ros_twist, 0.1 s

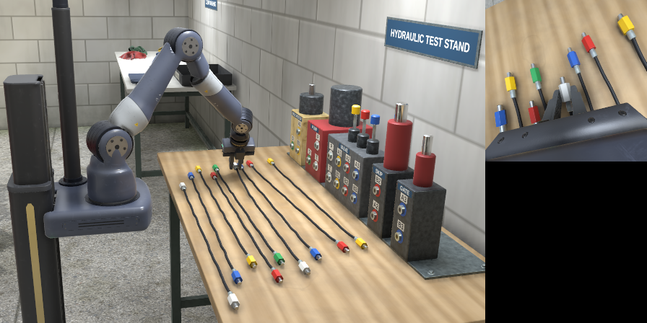R 501 260 39, 2 50 -87, 100 -4 0, 20. Base. Camera 47 -1688 694, 23 92 -30, 97 -23 2

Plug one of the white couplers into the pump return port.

twist: {linear: {x: 0.022, y: -0.007, z: 0.109}, angular: {x: 0.00, y: -0.01, z: -0.63}}
gripper: {position: 0.000}
cmd_vel: {linear: {x: 0.000, y: 0.000}, angular: {z: 0.00}}
